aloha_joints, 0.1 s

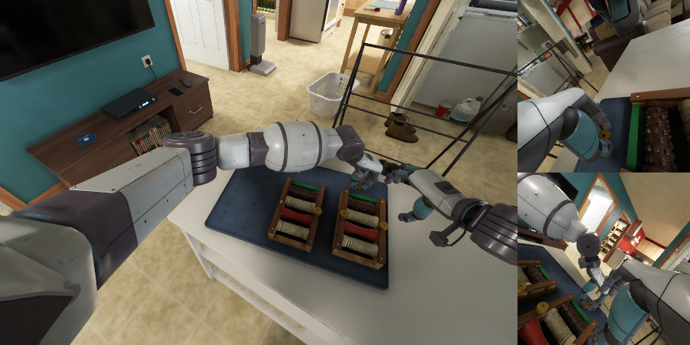R joints 81 71 -85 126 18 -35 64, 637 -209 957, 33 16 -93, 84 40 36, 84, tips 21 6 153, 33 110 155, 9 110 155. L joints 80 16 -80 74 59 -46 6, 785 -140 805, 1 0 -100, -61 79 -1, 18, tips 22 -38 153, 34 -77 155, 9 -77 155. Torso joints 507. Camera 170 28 1473, 61 23 -76, 36 -93 0
[1.399, 0.285, -1.395, 1.286, 1.028, -0.805, 0.106, 0.15, 0.022, -0.038, 0.153, 0.034, -0.077, 0.155, 0.009, -0.077, 0.155, 1.410, 1.238, -1.489, 2.207, 0.308, -0.617, 1.115, 0.70, 0.021, 0.006, 0.153, 0.033, 0.110, 0.155, 0.009, 0.110, 0.155, 0.507]

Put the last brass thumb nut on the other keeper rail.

[1.398, 0.285, -1.395, 1.286, 1.027, -0.804, 0.106, 0.01, 0.023, -0.050, 0.149, 0.033, -0.073, 0.153, 0.009, -0.074, 0.153, 1.410, 1.238, -1.489, 2.206, 0.308, -0.617, 1.115, 0.70, 0.021, 0.007, 0.153, 0.033, 0.110, 0.155, 0.009, 0.111, 0.155, 0.507]
